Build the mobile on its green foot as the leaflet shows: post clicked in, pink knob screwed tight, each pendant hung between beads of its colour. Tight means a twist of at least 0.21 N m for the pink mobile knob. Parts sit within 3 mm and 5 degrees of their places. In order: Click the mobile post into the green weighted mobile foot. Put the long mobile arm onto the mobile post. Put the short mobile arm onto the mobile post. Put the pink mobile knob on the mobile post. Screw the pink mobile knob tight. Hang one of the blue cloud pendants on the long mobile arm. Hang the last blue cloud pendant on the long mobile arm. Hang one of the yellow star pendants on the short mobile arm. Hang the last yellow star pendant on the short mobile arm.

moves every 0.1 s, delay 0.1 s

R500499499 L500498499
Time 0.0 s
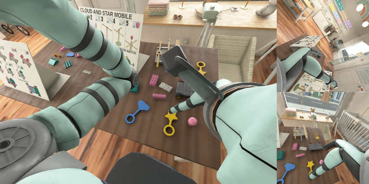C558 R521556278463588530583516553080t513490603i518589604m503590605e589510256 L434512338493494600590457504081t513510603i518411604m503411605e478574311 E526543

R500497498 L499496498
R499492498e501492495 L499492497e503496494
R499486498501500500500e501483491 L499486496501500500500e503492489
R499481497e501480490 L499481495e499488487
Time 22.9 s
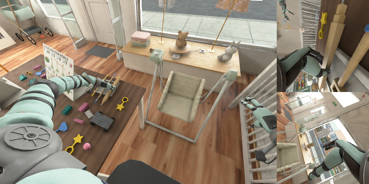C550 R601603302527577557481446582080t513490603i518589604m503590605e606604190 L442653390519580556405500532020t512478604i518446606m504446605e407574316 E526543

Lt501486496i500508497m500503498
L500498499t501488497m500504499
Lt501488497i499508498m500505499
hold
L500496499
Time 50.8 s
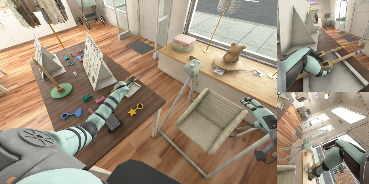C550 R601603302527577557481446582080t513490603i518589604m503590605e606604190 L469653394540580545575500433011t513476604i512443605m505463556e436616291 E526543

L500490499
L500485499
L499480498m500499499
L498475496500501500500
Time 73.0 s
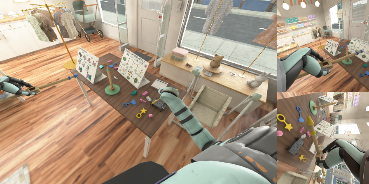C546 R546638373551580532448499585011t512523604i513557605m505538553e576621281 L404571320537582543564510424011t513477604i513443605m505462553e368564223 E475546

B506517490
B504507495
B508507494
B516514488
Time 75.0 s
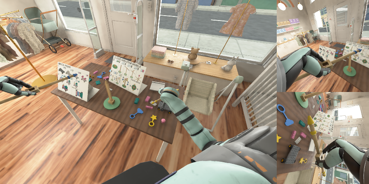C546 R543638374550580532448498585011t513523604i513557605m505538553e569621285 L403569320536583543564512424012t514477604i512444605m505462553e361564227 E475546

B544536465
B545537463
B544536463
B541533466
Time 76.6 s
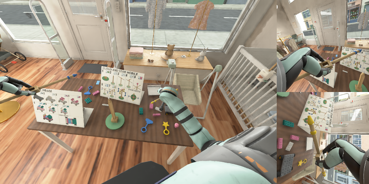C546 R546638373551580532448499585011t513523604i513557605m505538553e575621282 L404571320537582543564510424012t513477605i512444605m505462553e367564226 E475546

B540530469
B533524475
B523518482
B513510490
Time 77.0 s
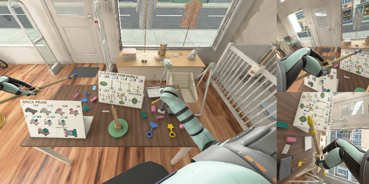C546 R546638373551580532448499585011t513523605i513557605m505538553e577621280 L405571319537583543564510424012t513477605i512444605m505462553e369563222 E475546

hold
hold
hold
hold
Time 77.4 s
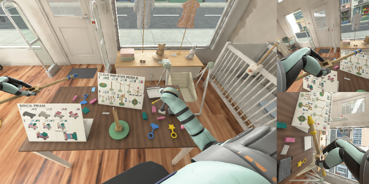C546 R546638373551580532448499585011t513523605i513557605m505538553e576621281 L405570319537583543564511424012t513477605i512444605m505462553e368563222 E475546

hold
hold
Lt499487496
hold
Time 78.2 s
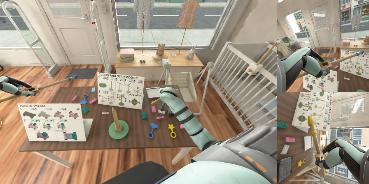C546 R545638373551580532448499585011t513523605i513557605m505538553e575621282 L404571320537583543564511424011t511477604i512444605m505462553e368565223 E475546

L522521513500508499500
L530529517499511499500
L536534519499513498500
L539535519500513498500
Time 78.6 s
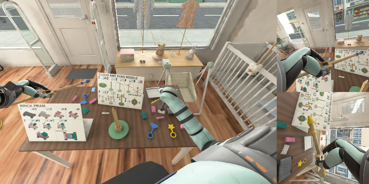C546 R545638373551580532448499585011t513523605i513557605m505538553e575621282 L413580325543582537555509417012t511477605i512444605m505462553e371572229 E475546

L541536519500513498500
L540537519500513498500
L539537520500513499500
L539537521500513498500
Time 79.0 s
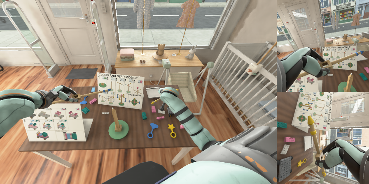C546 R545638373551580532448499585011t513523604i513557605m505538553e575621282 L433599335553581525535507406012t511477605i512444605m505462553e382587242 E475546

L539537521500513498500
L539537520500513498500
L537536519500513498500
L533534517500511499500
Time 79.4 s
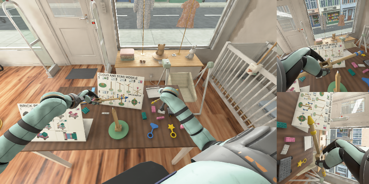C546 R545638373551580532448499585011t513523604i513557605m505538553e575621281 L449615343558580514518505402012t511477605i512444605m505462553e391592249 E475546

L525530513500508499500
L516526508500506499500t503487497
L506519503
L501510499
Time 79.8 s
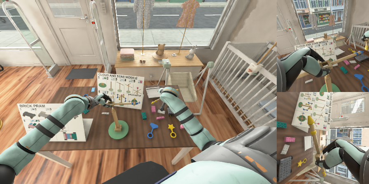C546 R545638373551580532448499585011t513523605i513557605m505538553e575621281 L460630349561579505503504400012t512477605i512444605m505462553e402596257 E475546

L499504498
hold
hold
hold
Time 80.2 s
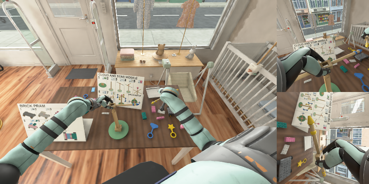C546 R545638373551580532448499585011t513523604i513557605m505538553e575621281 L461632349561579505503504400012t513477605i512444605m505462553e403597257 E475546

hold
L500501499
L499504499499500501500
L498507499
L498509499499500500500
L499509499499501500500
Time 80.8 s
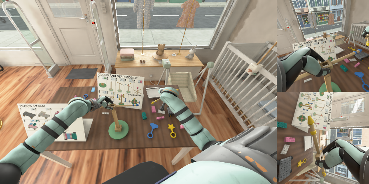C546 R545638373551580532448499585011t513523605i513557605m505538553e575621281 L460635350560580504503503400012t513477605i512444605m505462553e404598257 E475546

L499508499
L500508499
L500508498
L500507498t500487496i502512497
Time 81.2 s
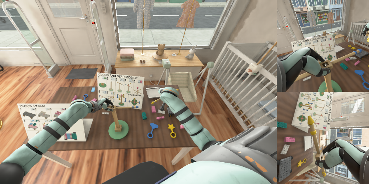C546 R545638373551580532448499585011t513523605i513557605m505538553e575621281 L460640350560580503502502400012t513477605i512444605m505462553e405599257 E475546

L500507499
L499508499
L499507499
L500506499
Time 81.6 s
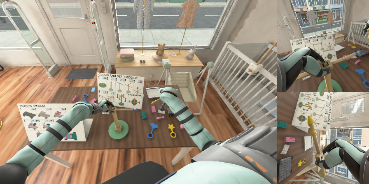C546 R545638373551580532448499585011t513523604i513557605m505538553e575621281 L460644350561580503502502400012t512477605i513444605m505462553e407600257 E475546

L500504499
hold
hold
hold
R491495497500496500500 Lt501493499i501506499
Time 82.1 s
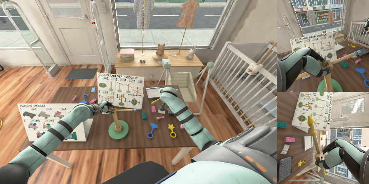C546 R545638373551580532448499585011t513523605i513557605m505538553e575621282 L460645350560580503502502400012t512477604i513444605m505462553e407600257 E475546

R481490493500492500500 Lt500501500i500501500
R469486488500487500500t500514496 Li500499500
R457483485500483501500 Lt500501500i500498500
R449483483501480501500 L499497498t500501500i500498500
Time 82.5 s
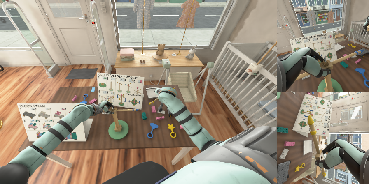C546 R534634370545580539435499576011t513523604i513557605m505538553e573621283 L460645350560580503502502400014t513479605i513443605m505462553e407600257 E475546

R445484481501479501500 L498494498t500502500i500497500
R443487481500480501500 L497488498t500509500i500492500m500501503
R442489481500480501500 L496482498t500509500i500492500m500501506
R443491481500480501500 L492476497500499501500m500501506
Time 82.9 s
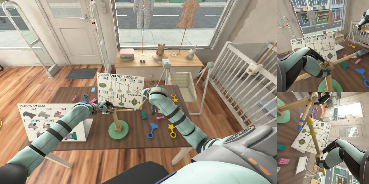C546 R510628363531580552416498554011t512523604i513557605m505538553e567621287 L459642349560580503502502400022t512484605i513437605m505463555e405599257 E475546

R443493480500480501500 L487472494501499501500m500500505
R442495480500479501500 L478475486502498503500i500499500m500500504
R442496481500479501500 L469481477504497505500
R445498482500479501500 L461486469506496507500
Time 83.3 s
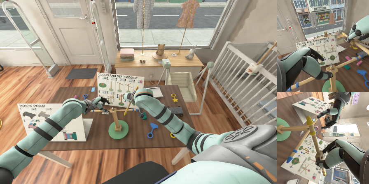C546 R484626355513580559403497525011t512523604i513557605m505538553e557619293 L451632345557582507505505400028t512489605i513433605m505463562e395596250 E475546

R450501483500479501500 L455489464506495508500
R462506486500483502500 L453492461506494509500
R476510491500489502500 L453492462507494509500
R489511496500494501500 L454492462507495509500
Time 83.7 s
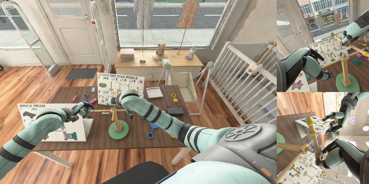C546 R464628349496579561400496499011t512523604i513557605m505538553e552617299 L431628331545587520513516402028t512489605i513433605m505463562e383595228 E475546

R498509498 L455492462506495509500
R501504499 L457493464506494509500
R501501500 L460493468506495508500
L470495476504496506500
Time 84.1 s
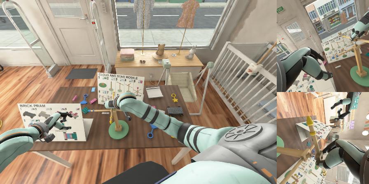C546 R462632349494579560400496495011t512523604i513557605m505538553e552617299 L410625315530590532518528406028t512489605i513433605m505463562e376589207 E475546

L481497484502497505500
L491498492
hold
L501498500501500500500
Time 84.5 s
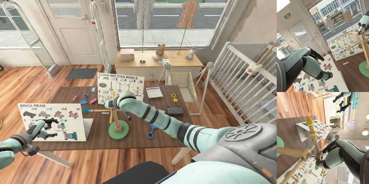C546 R462632349494579560400496495011t512523604i513557605m505538553e552617299 L402624310524590536519532407028t512489605i513433605m505463562e376586202 E475546

hold
L502499499500500500500
hold
Rt502514496
L501498500
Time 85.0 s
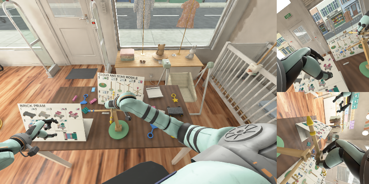C546 R462632349494579560400496495011t512523604i513557605m505538553e552617299 L402624310524590536520532407028t512489605i513433605m505463562e376587201 E475546

hold
hold
R502499500
R503499500 L502498500
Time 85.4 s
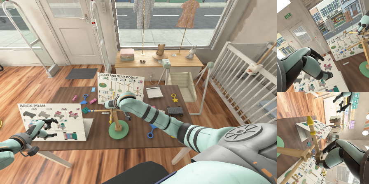C546 R462632349494579560400496495011t513523604i513557605m505538553e552617299 L402624310524590536520532407028t512489605i513433605m505463562e376587201 E475546

hold
hold
hold
R500501499500501500500
R500505500500502501500
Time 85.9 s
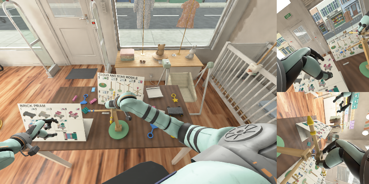C546 R462632349494580560400496496011t513523604i513557605m505538553e552617299 L402624310524590536520532407028t512489605i513433605m505463562e376587202 E475546

R500508500500503501500
R500510500
R500510499500501501500
R501509499
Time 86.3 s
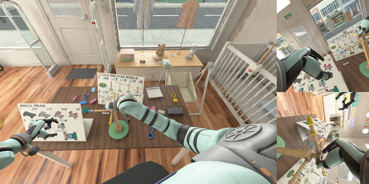C546 R461637349495580560400495499011t513523604i513557605m505538553e552618297 L402624310524590536520532407028t512489605i513433605m505463562e376587202 E475546

R502508499
R502508499
R502506500
R501504500
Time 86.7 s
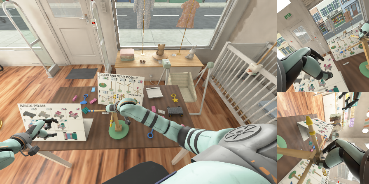C546 R462641349495580560400494499011t512523604i513557605m505538553e553619296 L402624310524590536520532407028t512489605i513433605m505463562e376587202 E475546

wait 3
Rt501507498i501493498
Rt500499500i500499500
Ri500501500
Rt500499500i500501500
Rt500498500i500502500
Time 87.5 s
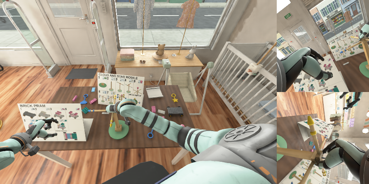C546 R462642349495580560400494499014t512521605i512559605m505538553e553619296 L402624310524590536520532407028t512489605i513433605m505463562e376587202 E475546

Rt500497500i500502500
Rt500491500i500508500m500499504
Rt500491500i500508500m500498506
Rm500499506
Rm500500505
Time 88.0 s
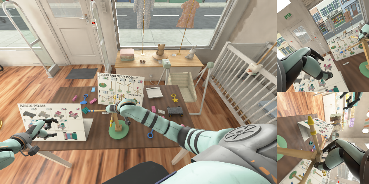C546 R462642349495580560400494499025t512513605i512566605m505536557e553619296 L402624310524590536520532407028t512489605i513433605m505463562e376587202 E475546

Rm500500504
hold
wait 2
R502498499
R502496498
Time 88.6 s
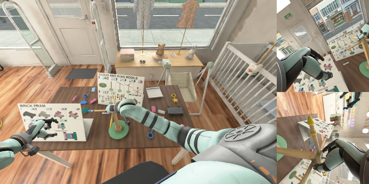C546 R462642349495580560400494499028t512511605i512568605m505536562e553619295 L402624310524590536520532407028t512489605i513433605m505463562e376587202 E475546

R501492497
R501485496
R502478495
R502474493
